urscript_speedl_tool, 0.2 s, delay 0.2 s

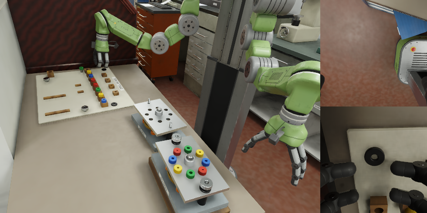R -300 489 1156, -13 99 -6, 44 0 -90, 36, tips 19 -26 130, 18 26 130, -18 26 131, -18 -26 130. L 350 447 449, 0 100 0, -64 0 77, 126, tips 18 74 147, 18 -74 147, -18 -74 147, -18 74 147. Base. Camera 520, 4 53 84, 100 -7 0

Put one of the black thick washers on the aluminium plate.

speedl(in_tool([0.006, 0.001, 0.042, 0.00, 0.00, 0.00]), a=5) # right
rq_move(181) # right
set_thumb([0.000, 0.000, 0.000]) # right
set_index([0.000, 0.000, 0.000]) # right
set_middle([0.000, 0.000, 0.000]) # right
set_ring([0.000, 0.000, 0.000]) # right
speedl(in_tool([0.000, 0.000, 0.000, 0.00, 0.00, 0.00]), a=5) # left
rq_move(0) # left
set_thumb([0.000, 0.000, 0.000]) # left
set_index([0.000, 0.000, 0.000]) # left
set_middle([0.000, 0.000, 0.000]) # left
set_ring([0.000, 0.000, 0.000]) # left
set_base([0.000, 0.000, 0.00])
